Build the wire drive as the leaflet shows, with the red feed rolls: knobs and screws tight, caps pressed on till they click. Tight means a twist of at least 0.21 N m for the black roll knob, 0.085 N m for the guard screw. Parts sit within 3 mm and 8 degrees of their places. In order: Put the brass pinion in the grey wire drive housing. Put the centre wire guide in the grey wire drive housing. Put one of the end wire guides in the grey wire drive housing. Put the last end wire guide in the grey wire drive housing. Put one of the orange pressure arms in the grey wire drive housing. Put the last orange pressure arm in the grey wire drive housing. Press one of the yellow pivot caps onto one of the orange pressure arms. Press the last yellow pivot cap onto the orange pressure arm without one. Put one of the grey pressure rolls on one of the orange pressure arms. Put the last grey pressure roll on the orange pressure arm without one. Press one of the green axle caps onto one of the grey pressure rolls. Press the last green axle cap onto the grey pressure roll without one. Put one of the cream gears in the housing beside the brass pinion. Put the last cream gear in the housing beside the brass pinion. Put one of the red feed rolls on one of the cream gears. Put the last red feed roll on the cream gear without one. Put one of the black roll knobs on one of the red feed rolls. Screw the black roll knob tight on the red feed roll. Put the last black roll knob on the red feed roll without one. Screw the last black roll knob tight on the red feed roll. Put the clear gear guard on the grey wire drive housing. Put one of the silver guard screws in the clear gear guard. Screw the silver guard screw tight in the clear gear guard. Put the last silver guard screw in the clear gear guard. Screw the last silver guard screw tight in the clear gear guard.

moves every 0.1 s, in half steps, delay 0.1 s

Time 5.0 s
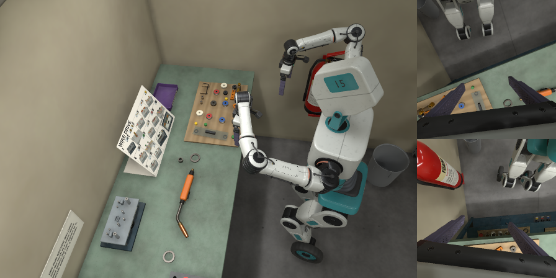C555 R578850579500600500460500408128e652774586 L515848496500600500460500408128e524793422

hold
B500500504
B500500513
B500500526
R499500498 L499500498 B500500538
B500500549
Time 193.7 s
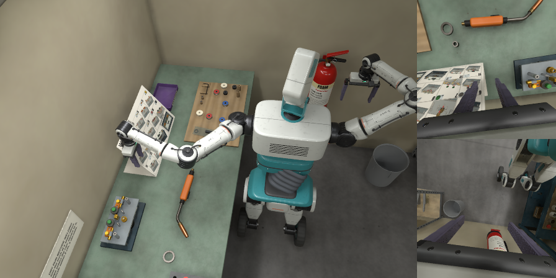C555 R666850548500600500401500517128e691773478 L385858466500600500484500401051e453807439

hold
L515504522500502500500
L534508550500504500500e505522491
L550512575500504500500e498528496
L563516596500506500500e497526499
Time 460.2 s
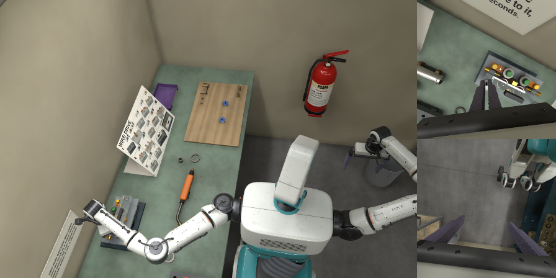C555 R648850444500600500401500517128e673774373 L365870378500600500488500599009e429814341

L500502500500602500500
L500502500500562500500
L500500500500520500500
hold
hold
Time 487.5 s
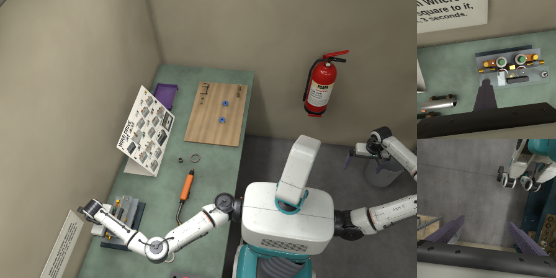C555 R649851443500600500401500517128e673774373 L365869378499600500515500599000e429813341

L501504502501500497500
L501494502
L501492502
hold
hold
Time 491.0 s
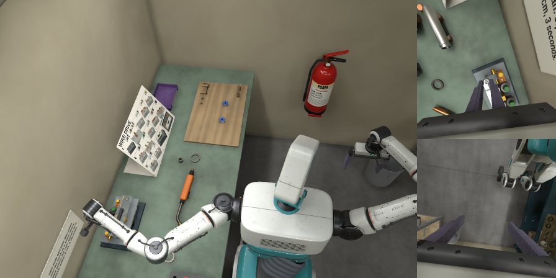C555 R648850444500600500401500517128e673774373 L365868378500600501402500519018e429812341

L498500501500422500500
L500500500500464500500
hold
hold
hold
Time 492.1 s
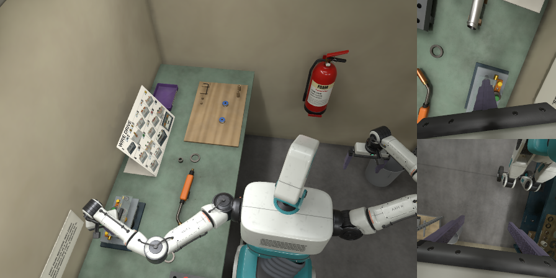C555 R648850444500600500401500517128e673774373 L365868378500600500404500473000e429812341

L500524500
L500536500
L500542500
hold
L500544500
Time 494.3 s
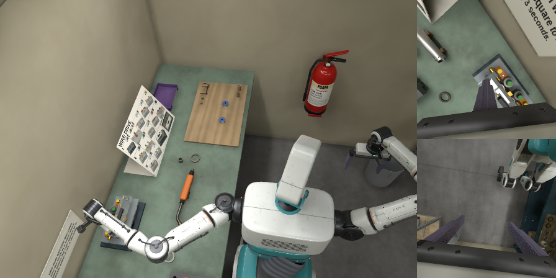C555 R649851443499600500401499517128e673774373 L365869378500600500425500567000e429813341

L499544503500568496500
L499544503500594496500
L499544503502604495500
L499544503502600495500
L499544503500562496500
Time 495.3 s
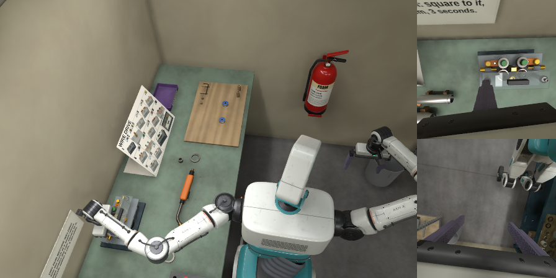C555 R649851443500600500401500517128e673774373 L365869377500600500505500600000e429813341

L498504505
L498496505
L498494505
L500496500
hold
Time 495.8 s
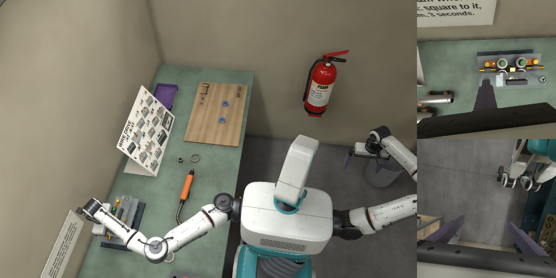C555 R648850444500600500401500517128e673774373 L365868378500600500506500600000e429812341

hold
L500502500500500500540
hold
hold
hold
hold
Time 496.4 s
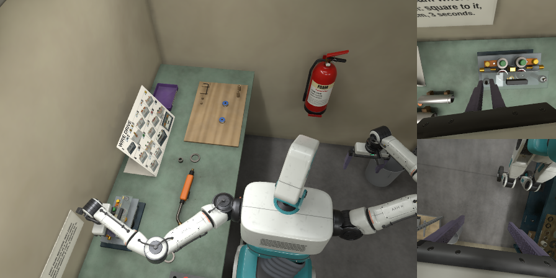C555 R648850444500600500401500517128e673774373 L365868378500600500506500600040e429812341

hold
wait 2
L500476500
L504448500
L522424505
L542410508
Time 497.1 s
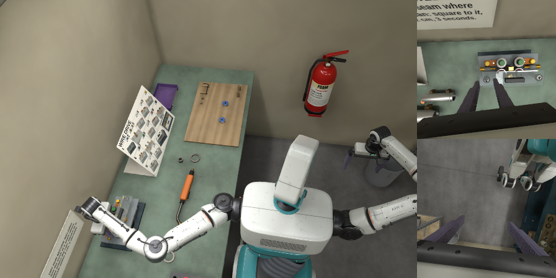C555 R648850444500600500401500517128e673774373 L367857378500600500506500600040e430808341

L568418511
L585436514
L573456513
L551472508
L527488505
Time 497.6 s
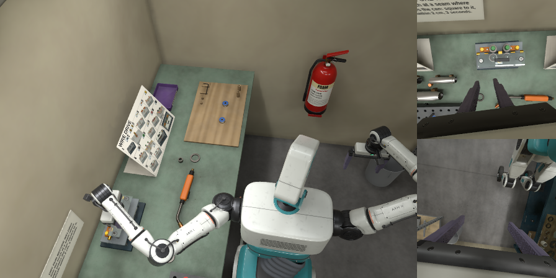C555 R648850444500600500401500517128e673774373 L385841381499600499506501600040e436802335

hold
L500500500
hold
hold
hold
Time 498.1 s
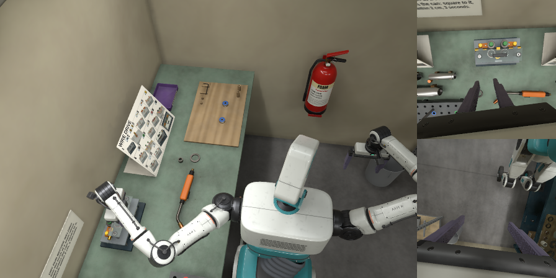C555 R648850444500600500401500517128e673774373 L386840382500600500506500600040e436802335

hold
hold
hold
hold
hold
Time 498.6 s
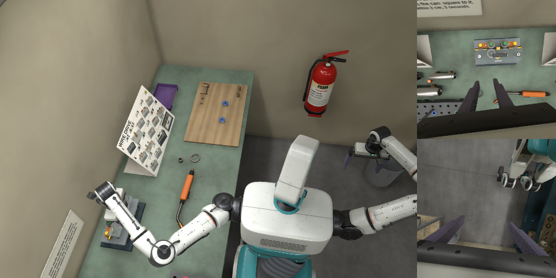C555 R648850444500600500401500517128e673774373 L386840382500600500506500600040e436802335

hold
hold
hold
hold
hold
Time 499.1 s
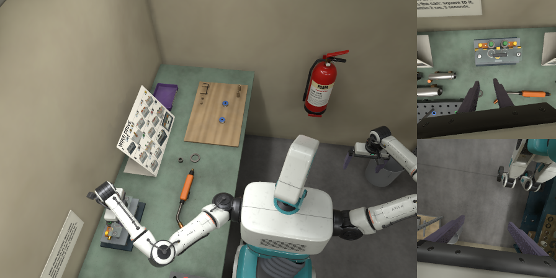C555 R648850444500600500401500517128e673774373 L386840382500600500506500600040e436802335

done
